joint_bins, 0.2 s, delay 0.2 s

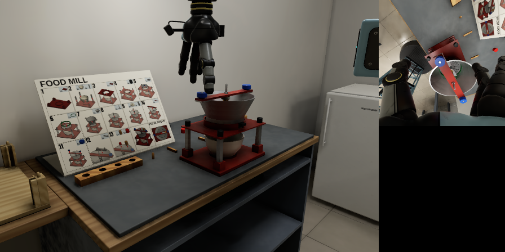R joints -8 26 -10 129 10 25 39, 551 -2 280, 1 0 -100, 67 -74 1, 152, tips 0 -89 176, 30 125 157, 0 87 178, -30 125 157. Torso joints 686. Base. Camera 175 722 393, 47 -83 -29, -87 -50 0

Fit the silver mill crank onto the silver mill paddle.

128 130 124 123 132 132 135 206 128 131 127 128 128 128 128 122 127 128 128 128 128 128 128 128
